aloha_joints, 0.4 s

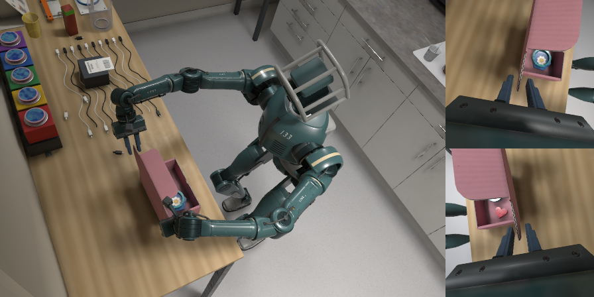R joints 96 18 -73 34 -74 96 -71, 635 -146 177, 0 49 -87, 100 3 2, 24. L joints 99 25 -83 45 -65 90 -67, 624 159 179, 4 -50 -86, -100 -1 -3, 27. Torso joints 330. Base. Camera 871 579 1415, -37 -41 -83, -88 45 17
[1.723, 0.443, -1.445, 0.783, -1.129, 1.572, -1.164, 0.25, 1.679, 0.311, -1.275, 0.588, -1.292, 1.675, -1.247, 0.22, 0.330, 0.000, 0.000, 0.000]

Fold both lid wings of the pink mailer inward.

[1.723, 0.442, -1.445, 0.782, -1.129, 1.572, -1.164, 0.00, 1.679, 0.310, -1.275, 0.587, -1.293, 1.675, -1.248, 0.00, 0.330, 0.000, 0.000, 0.000]
